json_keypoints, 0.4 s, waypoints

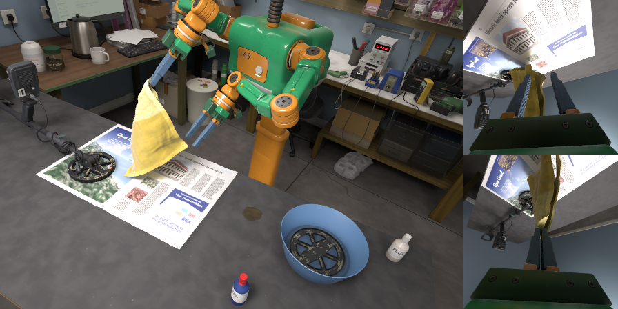R 476 -55 357, 50 -29 -82, 51 86 0, 2. L 389 13 160, 65 -14 -75, 22 97 1, 42. Camera 898 605 721, -61 -50 -61, -70 71 11
{"right": {"points": [415.6, -20.4, 455.2, 469.9, -64.8, 357.1, 481.2, -45.4, 357.2]}, "left": {"points": [311.1, 30.1, 250.4, 395.7, 43.6, 160.8, 381.8, -16.8, 160.1]}}

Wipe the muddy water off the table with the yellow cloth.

{"right": {"points": [415.6, -20.0, 455.2, 470.6, -63.4, 357.2, 480.7, -46.2, 357.3]}, "left": {"points": [331.7, 38.1, 238.0, 429.6, 44.3, 162.2, 413.2, -15.6, 161.6]}}
